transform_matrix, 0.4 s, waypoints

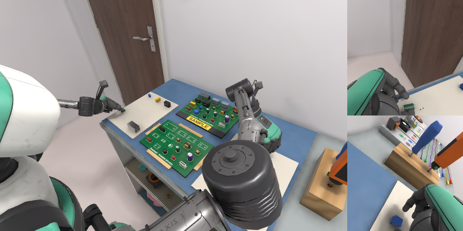R 671 -269 60, 0 0 -100, 0 -100 0, 21, tips 15 21 124, 15 71 125, 7 44 74, -10 40 66, -21 39 59. L 492 346 58, 65 -9 -76, -14 -99 1, 10, tips 15 -29 124, 16 -65 126, 6 -44 74, -10 -41 65, -22 -39 59. Base. Camera 219 -349 551, 51 57 -64, 69 -72 -10
right matrix: 1.000 0.001 0.002 0.671 0.001 -1.000 -0.003 -0.269 0.002 0.003 -1.000 0.060; gripper: 0.021; thumb: 0.015 0.021 0.124; index: 0.015 0.071 0.125; middle: 0.007 0.044 0.074; ring: -0.010 0.040 0.066; little: -0.021 0.039 0.059
left matrix: 0.750 -0.137 0.647 0.492 -0.099 -0.991 -0.094 0.346 0.654 0.006 -0.756 0.058; gripper: 0.010; thumb: 0.015 -0.029 0.124; index: 0.016 -0.065 0.126; middle: 0.006 -0.044 0.074; ring: -0.010 -0.041 0.065; little: -0.022 -0.039 0.059
base: 0.000 0.000 0.000

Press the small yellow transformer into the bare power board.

right matrix: 1.000 0.004 0.005 0.671 0.004 -1.000 -0.005 -0.269 0.005 0.005 -1.000 0.060; gripper: 0.022; thumb: 0.015 0.021 0.125; middle: 0.007 0.044 0.073; ring: -0.010 0.040 0.065
left matrix: 0.750 -0.137 0.647 0.492 -0.099 -0.991 -0.094 0.347 0.654 0.006 -0.756 0.054; gripper: 0.011; thumb: 0.015 -0.028 0.124; index: 0.015 -0.066 0.126; ring: -0.010 -0.041 0.066; little: -0.022 -0.040 0.059
base: 0.000 0.000 0.001
